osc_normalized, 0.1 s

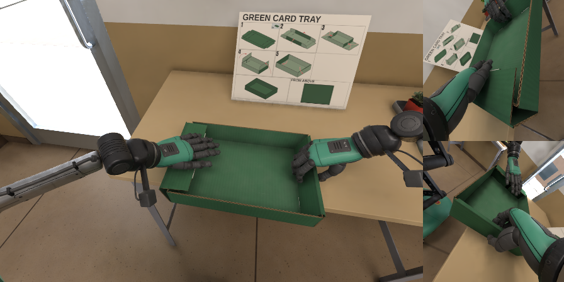R 454 -175 828, -1 9 -100, -1 100 9, 18, tips 16 37 122, 22 70 125, 4 70 125, -12 70 121, -28 73 109. L 442 154 815, 26 1 -97, -60 78 -15, 29, tips 51 -104 76, 27 -144 97, 4 -153 102, -18 -144 98, -40 -122 86. Base. Head 10 40. Camera 142 15 1282, 66 14 -74, 18 -98 -2

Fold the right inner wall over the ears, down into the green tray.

[0.000, 0.000, 0.000, 0.000, 0.000, 0.000, 0.93, 0.000, 0.000, 0.000, -0.002, -0.008, -0.002, 0.000, 0.000, 0.000, 0.000, 0.000, 0.000, 0.000, 0.000, 0.000, 0.000, 0.000, 0.000, 0.000, 0.000, 0.000, 0.41, -0.004, -0.002, -0.008, 0.000, 0.000, 0.000, 0.000, 0.000, 0.000, 0.000, 0.000, 0.000, 0.000, 0.000, 0.000, 0.000, 0.000, 0.000, 0.000, 0.000]
